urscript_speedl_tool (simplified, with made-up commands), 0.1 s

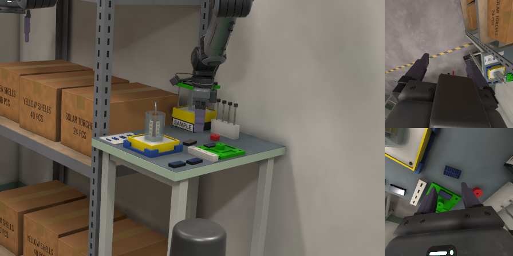R 59 493 1911, 0 100 -1, 5 1 100, 58. L -532 267 1931, 0 100 0, 97 0 24, 94. Base. Camera 1339, 2 25 97, 100 -8 0

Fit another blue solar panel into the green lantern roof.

right: speedl(in_tool([0.076, 0.030, 0.071, 0.01, 0.00, 1.42]), a=5)
right: rq_move(98)
left: speedl(in_tool([0.000, 0.000, 0.000, 0.00, 0.00, 0.00]), a=5)
left: rq_move(0)
set_base([0.000, 0.000, 0.00])
